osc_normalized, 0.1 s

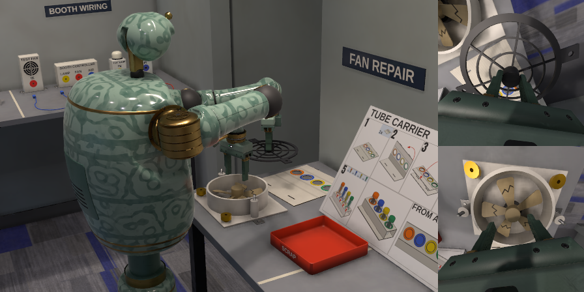R 393 98 114, -1 0 -100, -23 97 0, 68. L 601 210 137, 0 0 -100, 63 78 0, 34. Base. Camera -536 -1469 911, 45 82 -36, 87 -50 -4

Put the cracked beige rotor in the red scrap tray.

[0.001, 0.007, -0.003, 0.000, 0.000, 0.000, -0.23, 0.000, 0.000, 0.000, 0.000, 0.000, 0.000, 0.56, 0.000, 0.000, 0.000]
